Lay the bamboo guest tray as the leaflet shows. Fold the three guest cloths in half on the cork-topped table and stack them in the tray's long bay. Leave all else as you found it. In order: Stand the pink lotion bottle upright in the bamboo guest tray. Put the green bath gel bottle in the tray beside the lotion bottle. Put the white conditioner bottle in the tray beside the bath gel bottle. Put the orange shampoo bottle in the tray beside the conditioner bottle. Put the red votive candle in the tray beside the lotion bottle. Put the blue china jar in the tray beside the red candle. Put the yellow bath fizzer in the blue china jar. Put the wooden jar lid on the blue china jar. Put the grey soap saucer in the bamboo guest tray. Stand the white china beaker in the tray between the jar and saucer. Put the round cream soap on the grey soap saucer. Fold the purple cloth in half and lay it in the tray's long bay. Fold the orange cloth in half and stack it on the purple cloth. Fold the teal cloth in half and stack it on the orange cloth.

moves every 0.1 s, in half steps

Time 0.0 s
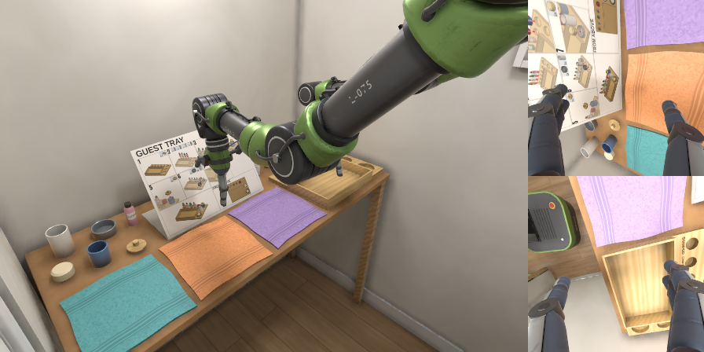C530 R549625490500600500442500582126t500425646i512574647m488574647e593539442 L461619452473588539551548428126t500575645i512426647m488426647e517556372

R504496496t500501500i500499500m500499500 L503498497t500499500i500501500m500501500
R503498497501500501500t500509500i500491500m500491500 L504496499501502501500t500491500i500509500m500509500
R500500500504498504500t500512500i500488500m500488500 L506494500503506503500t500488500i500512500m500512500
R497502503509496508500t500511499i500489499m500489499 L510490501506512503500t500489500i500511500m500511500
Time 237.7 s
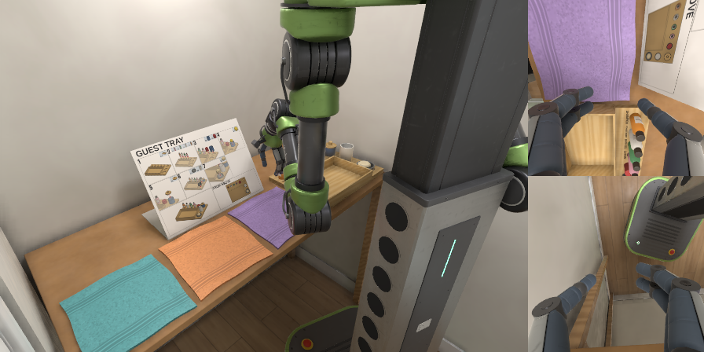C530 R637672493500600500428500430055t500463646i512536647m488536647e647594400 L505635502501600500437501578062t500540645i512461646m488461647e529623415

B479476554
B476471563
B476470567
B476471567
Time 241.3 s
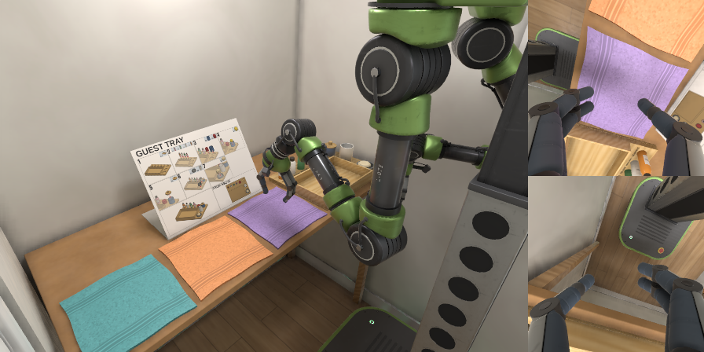C530 R621659498500600500469500405060t500461646i512538647m488538647e696602452 L508638465500600500415500552061t500540645i512461647m488461647e564623392

R458458534500492500500 L490510500
R450454540500490500500 L490510500
R444450542501486502500 L487512500
R435446544501484502500 L487512500
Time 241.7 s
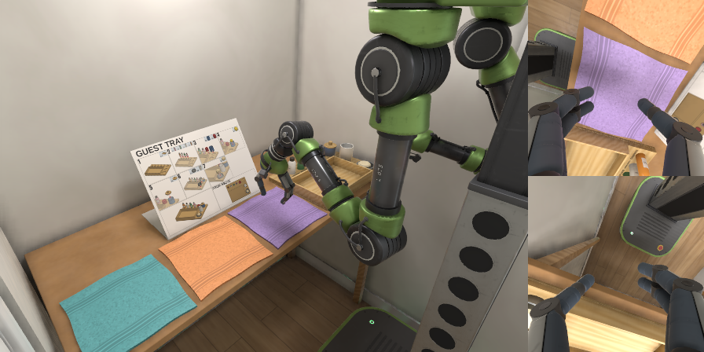C530 R613652505500600499474499403060t500461646i512538647m488538647e686609451 L507640465500600500414500552061t500540645i512461647m488461647e564623392

R430444540502482503500 L487512500
R421444534502480503500 L487512500500502500500
R416448528501478502500 L484514499
R410452520501474502500 L484516499
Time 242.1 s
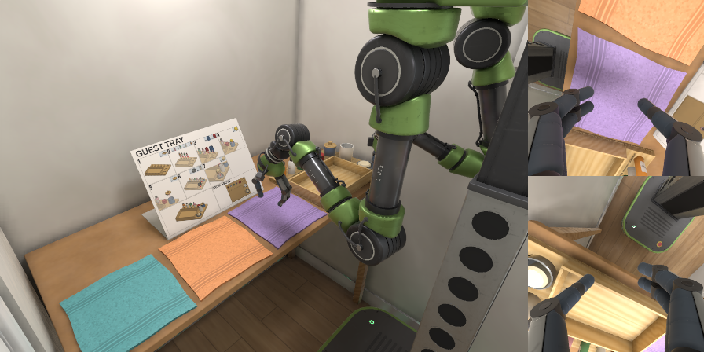C530 R601643511499600500485500401060t500461646i512538647m488538647e672616457 L504642465501600500415501552061t500540645i512461647m488461647e564623392

R408458514500470500500 L484516499
R405468504499466498500 L484518499
R405478497498462497500 L484518499
R405490487498460494500 L486520498
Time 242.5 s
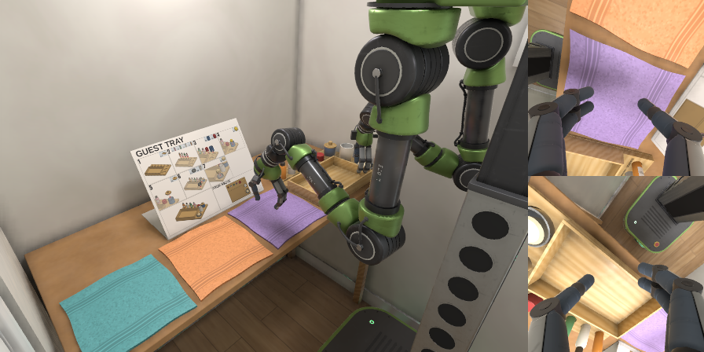C530 R586638512500600500503500400060t500461646i512538647m488538647e657621466 L501645465501600500415501553061t500540645i512461647m488461647e564623393

R407496480499458496500 L487522500
R407500473499456498500 L489524498
R406502468498456501500 L489524498
R404502465498458501500 L492524499
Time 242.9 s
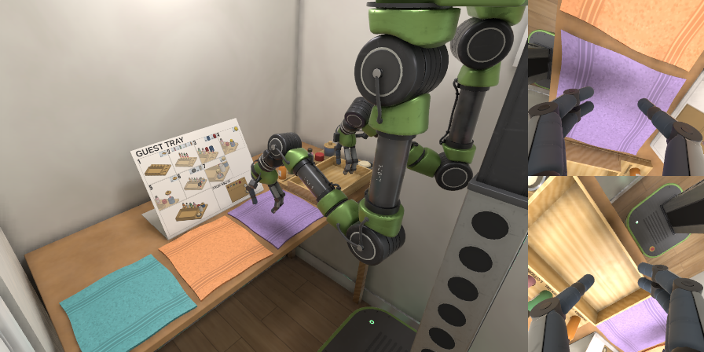C530 R570638509503600499527499404060t500461646i512538647m488538647e646623471 L499649465501600500415501553061t500540645i512461647m488461647e564623393

R402502463500460503500 L492522499
R402502463501464504500 L494522499
R404502462499466506500 L494520499
R404506462499470506500 L497520500
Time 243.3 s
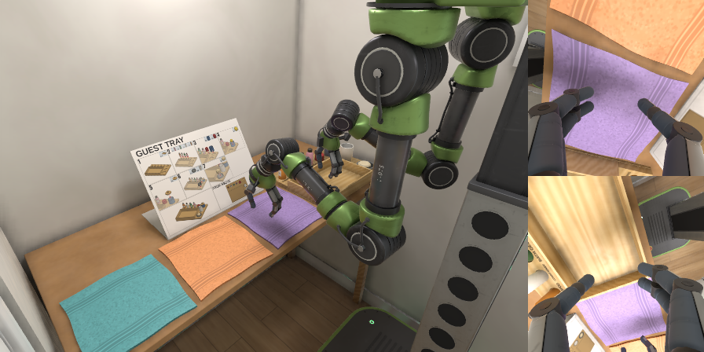C530 R554638503502600500547499412060t500461646i512538647m488538647e636623473 L498653466501600500415501553061t500540645i512461647m488461647e564623392

R405510464499472506500 L499518498
R408520467499474506500 L499518498
R413532468498476504500 L499516498
R422542469498478501500 L500516500
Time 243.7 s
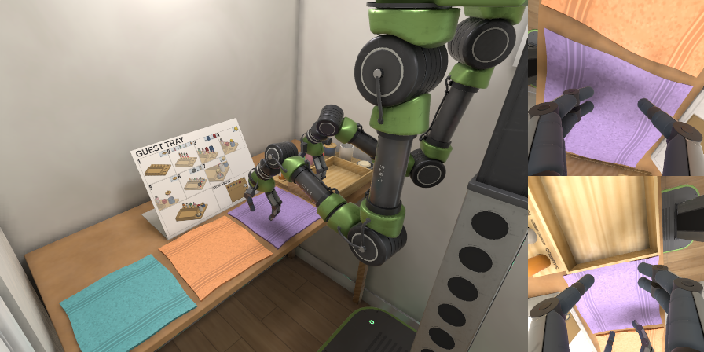C530 R538641497500600499560500420060t500461646i512538647m488538647e627622474 L497656465501600500415501553061t500540645i512461647m488461647e565623392

R431548472500480500500 L502514499
R446554478500482500500 L502514499
R461556484501486502500 L502512499
R474556489501490502500 L503510500
